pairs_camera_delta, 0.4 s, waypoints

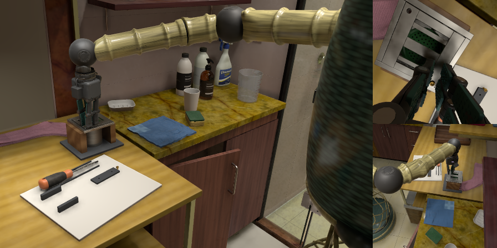R -329 -14 1176, -5 89 44, 83 28 -48, 15. Base. Camera 635, 6 -90 -43

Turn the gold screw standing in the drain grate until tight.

position x=-12 y=-2 z=+2 rotation rx=+2.8 ry=-42.3 rz=-20.1 | base forward=+0 left=+0 turn_left=+0.0
